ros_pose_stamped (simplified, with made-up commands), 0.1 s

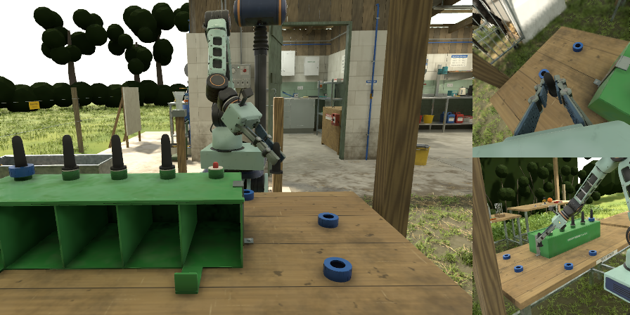R 520 226 174, 41 65 -64, 84 -54 -1, 18. Base. Camera 1346 255 350, -96 -16 -21, -16 99 -1
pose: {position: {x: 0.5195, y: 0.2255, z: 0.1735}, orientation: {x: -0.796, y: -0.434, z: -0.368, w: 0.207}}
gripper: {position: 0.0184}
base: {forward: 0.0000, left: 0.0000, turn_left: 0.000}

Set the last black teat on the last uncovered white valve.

pose: {position: {x: 0.5542, y: 0.1815, z: 0.2028}, orientation: {x: -0.829, y: -0.367, z: -0.384, w: 0.175}}
gripper: {position: 0.0173}
